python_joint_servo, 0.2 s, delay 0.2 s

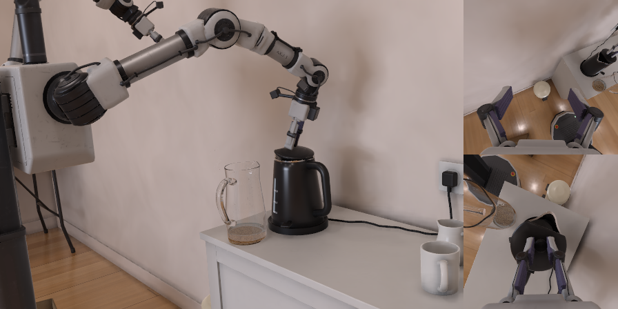R joints 118 16 59 13 -69 46, 666 -322 1055, -10 36 -93, 91 42 7, 22. L joints 170 8 105 24 -29 132, 599 231 1352, 61 -29 -73, -44 -90 -1, 96. Torso joints 742. Camera -403 -1496 1361, 57 79 -20, 80 -60 -7
right.servo_j([2.061, 0.272, 1.024, 0.222, -1.210, 0.798])
right.gripper.move(0.022)
left.servo_j([2.973, 0.148, 1.830, 0.422, -0.511, 2.307])
left.gripper.move(0.096)
torso.move(0.742)

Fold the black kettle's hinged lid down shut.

right.servo_j([2.035, 0.220, 1.002, 0.154, -1.214, 0.876])
right.gripper.move(0.015)
left.servo_j([2.973, 0.150, 1.830, 0.421, -0.511, 2.306])
